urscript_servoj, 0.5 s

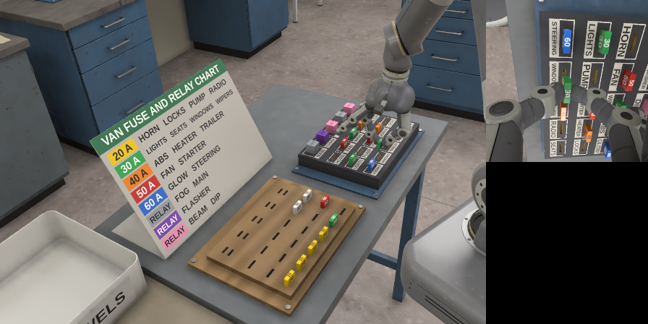R joints 12 17 -14 122 2 45 -67, 487 -170 79, 9 4 -99, 94 33 10, 1, tips 0 -13 174, 30 107 171, 0 11 177, -30 95 176. Torso joints 725. Camera -207 689 799, 69 -43 -58, -58 -81 -9
servoj([0.2100, 0.3027, -0.2392, 2.1228, 0.0353, 0.7809, -1.1662])
rq_move(253)
set_thumb([0.000, -0.013, 0.174])
set_index([0.030, 0.107, 0.171])
set_middle([0.000, 0.011, 0.177])
set_ring([-0.030, 0.095, 0.176])
set_torso([0.725])

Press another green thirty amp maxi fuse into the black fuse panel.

servoj([0.2189, 0.3302, -0.2306, 2.1322, 0.0646, 0.7302, -1.1679])
rq_move(255)
set_thumb([0.000, 0.018, 0.155])
set_middle([0.000, -0.036, 0.143])
